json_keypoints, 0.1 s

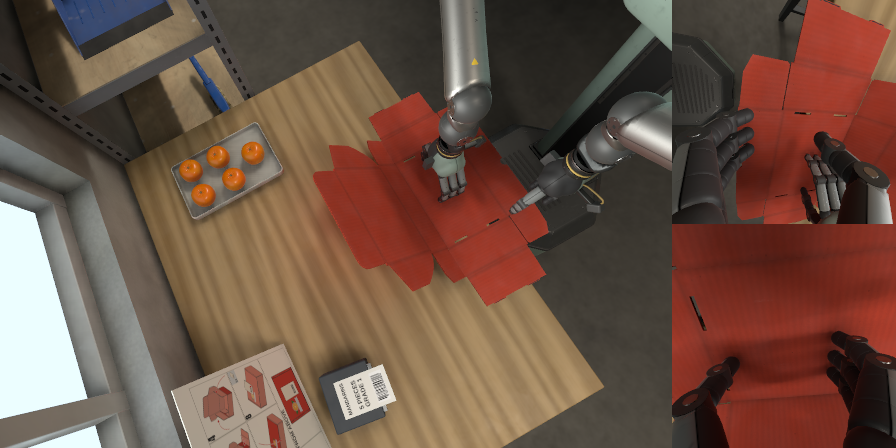R 530 -50 800, 4 1 -100, 4 100 1, 102, tips 0 -61 144, 23 61 146, 0 58 146, -23 58 146. L 412 127 870, 26 -2 -96, 96 7 26, 69, tips 0 44 144, 23 -42 146, 0 -42 146, -23 -42 146. Base. Camera 861 210 1716, -4 -29 -96, -87 47 -11
{"right": {"points": [525.3, -51.5, 919.5, 527.6, -111.1, 798.9, 532.4, 10.5, 800.3], "thumb": [0.0, -61.3, 144.4], "index": [23.0, 60.9, 146.4], "middle": [0.0, 58.2, 146.3], "ring": [-23.0, 58.5, 146.5]}, "left": {"points": [380.7, 129.6, 985.6, 454.8, 129.9, 881.3, 369.3, 123.4, 858.3], "thumb": [0.0, 44.2, 144.5], "index": [23.0, -42.4, 146.5], "middle": [0.0, -42.4, 146.5], "ring": [-23.0, -42.4, 146.5]}, "base": [0.0, 0.0, 0.000]}

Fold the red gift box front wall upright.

{"right": {"points": [526.0, -51.1, 914.0, 525.1, -113.1, 794.8, 529.0, 8.2, 793.3], "thumb": [0.0, -60.3, 145.4], "index": [23.0, 51.9, 148.4], "middle": [0.0, 58.1, 146.3], "ring": [-23.0, 57.8, 146.5]}, "left": {"points": [342.1, 100.4, 958.4, 426.8, 99.0, 862.4, 343.4, 101.3, 830.3], "thumb": [0.0, 44.5, 144.5], "index": [23.0, -42.5, 146.4], "middle": [0.0, -42.5, 146.4], "ring": [-23.0, -42.6, 146.4]}, "base": [0.2, 0.0, 0.000]}
